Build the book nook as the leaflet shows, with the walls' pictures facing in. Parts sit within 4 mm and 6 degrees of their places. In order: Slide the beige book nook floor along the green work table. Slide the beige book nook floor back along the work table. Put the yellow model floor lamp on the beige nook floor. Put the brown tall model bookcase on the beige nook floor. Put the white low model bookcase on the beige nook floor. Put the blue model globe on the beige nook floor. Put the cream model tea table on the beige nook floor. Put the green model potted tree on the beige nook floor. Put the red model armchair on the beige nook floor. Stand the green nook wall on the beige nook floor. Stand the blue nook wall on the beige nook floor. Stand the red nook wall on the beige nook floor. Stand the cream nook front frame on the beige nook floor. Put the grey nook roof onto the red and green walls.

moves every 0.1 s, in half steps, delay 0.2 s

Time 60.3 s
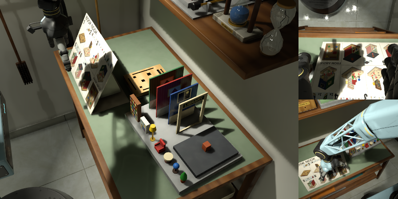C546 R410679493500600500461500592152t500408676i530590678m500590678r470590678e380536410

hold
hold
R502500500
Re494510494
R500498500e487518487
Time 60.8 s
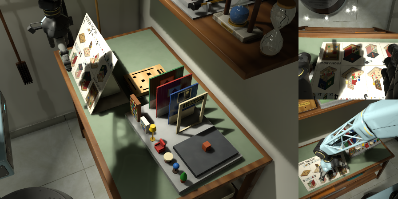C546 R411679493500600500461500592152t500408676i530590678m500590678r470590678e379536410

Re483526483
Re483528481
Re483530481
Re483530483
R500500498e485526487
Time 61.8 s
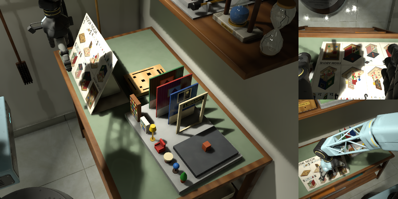C546 R411679493500600500461500592152t500408676i530590678m500590678r470590678e373546404

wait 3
R498502498498498500500
R498506498496496500500
R496508496496494500500
R494512492494492500500
R491514490492490500500e514508505
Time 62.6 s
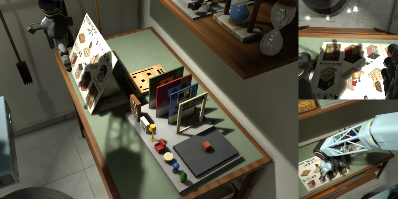C546 R410680493500600498459502591152t500408676i530590678m500590678r470590678e374546405

R491516490490488497500e520508507
R493518488488486497500e521508511
R491520486488484497500e525506515
R491522486486482499500e529510515
R491520486486480497500e531510516
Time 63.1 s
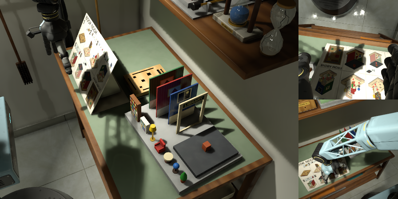C546 R408684489502599490450510586152t500408676i530590678m500590678r470590678e377548407

R491520486486478497500e533512516
R493518488486478497500e535512514
R495516486484476497500e541514514
R497514488486474495500e543514512
R496510492488472495500e546516508
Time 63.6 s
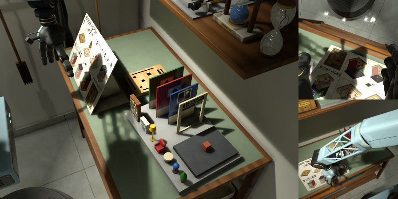C546 R406689486507597478435521573152t500408676i530590678m500590678r470590678e386550410

R500508494488472493500e548518506
R502504498490474494500e550518505
R502502502494476494500e554520503
R504502506498482494500e558522499
R503502510502488494500e564528495
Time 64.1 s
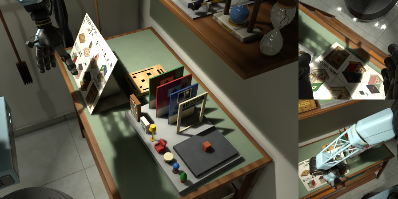C546 R406691484518594471421531552152t500408676i530590678m500590678r470590678e398555412

R503500514506496494500e567530491
R503498514508504496500e569532487
R501496514510510499500e569534485
R499496512512516503500e567536481
R497496512512518505500e565536479
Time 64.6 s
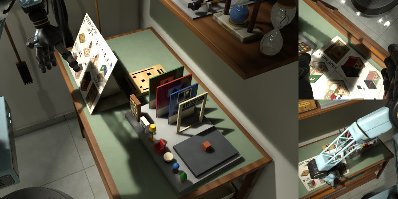C546 R407691487524594476420533550152t500408676i530590678m500590678r470590678e414561411

R499494510512520505500e563538477
R499492510512522507500e559538475
R500490508512524507500e557538473
R502488506512524509500e555538473
R504488506512522509500e552538471
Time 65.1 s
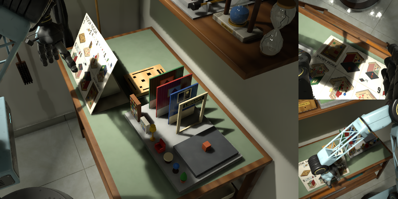C546 R407689490517597483429524566152t500408676i530590678m500590678r470590678e431571405

R506486506512522507500e547536472
R506484504510522506500e541536472
R506482504510520506500e537534472
R508484502508518506500e535534474
R508484502508518506500e531530476
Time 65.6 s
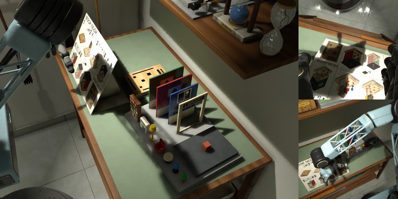C546 R407686492508599490443512581152t500408676i530590678m500590678r470590678e443580398

R508484502508516506500e527526475
R508484500508514504500e523524477
R508486500506512504500e521522481
R506488500504510504500e517520485
R506490500504508502500e513514487
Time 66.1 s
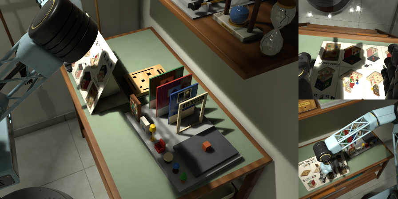C546 R409681493502600497456504590152t500408676i530590678m500590678r470590678e451588391

R504492500504506502500e508510490
R502496500502504502500e506506494
R502498500e502504498
R500500500500502500500e500502500
hold
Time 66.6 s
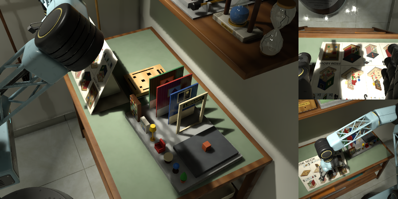C546 R410679493499600500461500592152t500408676i530590678m500590678r470590678e454591387

R500500498
hold
Rt500499499i500501499m500501499r500501499
Rt500493496i500507496m500507496r500507496
Rt500483489i500517490m500517490r500517490
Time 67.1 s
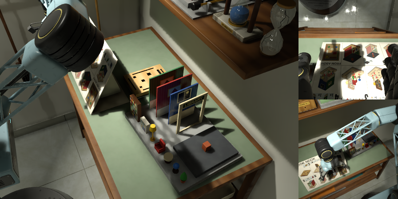C546 R410679493499600500462500592152t500408676i530590678m500590678r470590678e454592387

Rt500477483i500524485m500524485r500524485
Rt500477483i500520487m500520487r500520487
Rt500485488i500514490m500514490r500514490
Rt500493493
hold
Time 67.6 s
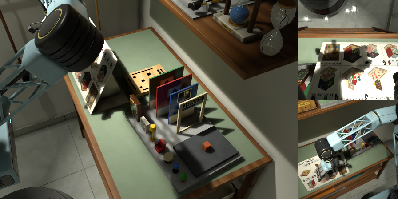C546 R410679493499600500462500592152t500385660i530614664m500614664r470614664e454592387

Ri500501499m500501499r500501499
R508496502500500498500t500503503i500497502m500497502r500497502
R529486511502500494500t500506506i500493504m500493504r500493504
R553474519504500492500t500510509i500490506m500490506r500490506e498496492
R575466526507500488500t500511509i500489508m500489508r500489508e499498490
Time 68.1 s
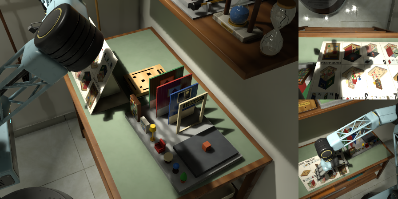C546 R412679493500600500462500592152t500382657i530617661m500617661r470617661e454591387

R587462530507500486500t500511509i500489508m500489508r500489508e496496492
R592460533507500484500t500504503i500494504m500494504r500494504e494492494
R596462535509500484500t500504503i500495504m500495504r500495504e494492496
R598466535509500482500t500501501i500498501m500498501r500498501e496496498
R600472535509500482500t500505503i500497502m500497502r500497502e500500502
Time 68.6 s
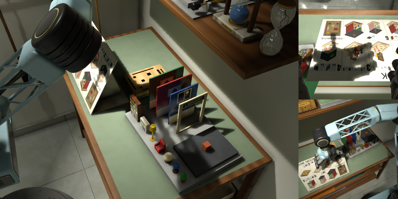C546 R433670501511599505461499592152t500394668i530603670m500603670r470603670e453590385

R600482537511500483500t500501501i500498501m500498501r500498501e504504502
R602494535511500483500t500503502i500498501m500498501r500498501e508508504
R600508535511500481500t500500501i500501500m500501500r500501500e510514506
R598524535509498480500i500501500m500501500r500501500e514520509
R594540533509498482500i500501500e517526511
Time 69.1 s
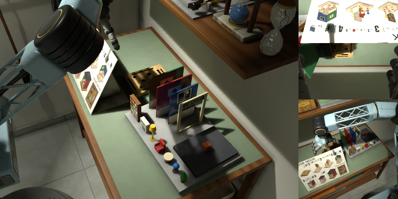C546 R459665510524596513461497592152t500397670i530600672m500600672r470600672e454591386

R591552531509498482500t500501500i500499500m500499500r500499500e521530513
R587562528509498484500e525536513
R581568528507498486500e527540517
R579574526504498490500e529548521
R571580524500498496500e531556524
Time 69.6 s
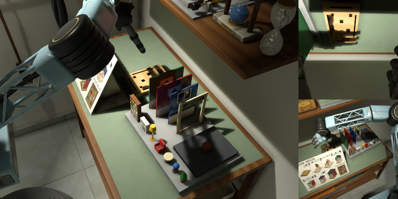C546 R484677519537591520459497591152t500398670i530600672m500600672r470600672e459599390

R561590515496498508500e533564526
R546596508491498518500e535572528
R526594497487498525500e533576528
R508588492485498529500e529574527
R501584486484498531500e525572527
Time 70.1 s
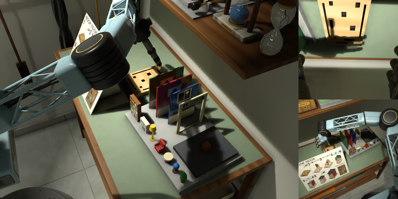C546 R499699523531594516458498591152t500398670i530600672m500600672r470600672e468614396

R497578488485498529500e521568527
R497568490489500521500
R496548496493500512500
R498524498
hold
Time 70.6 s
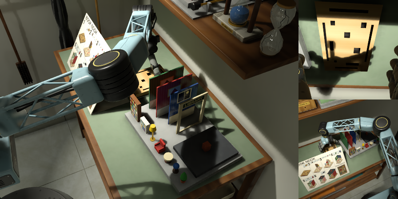C546 R499719520507600505457499590152t500398670i530600672m500600672r470600672e474632403

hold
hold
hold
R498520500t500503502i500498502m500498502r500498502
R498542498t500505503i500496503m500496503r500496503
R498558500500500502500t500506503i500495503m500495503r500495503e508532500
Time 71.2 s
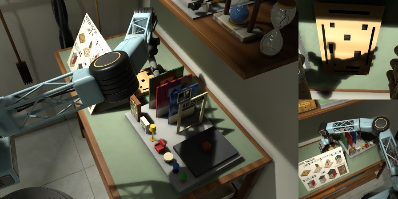C546 R499721520507600504457499590152t500398670i530600672m500600672r470600672e474634404

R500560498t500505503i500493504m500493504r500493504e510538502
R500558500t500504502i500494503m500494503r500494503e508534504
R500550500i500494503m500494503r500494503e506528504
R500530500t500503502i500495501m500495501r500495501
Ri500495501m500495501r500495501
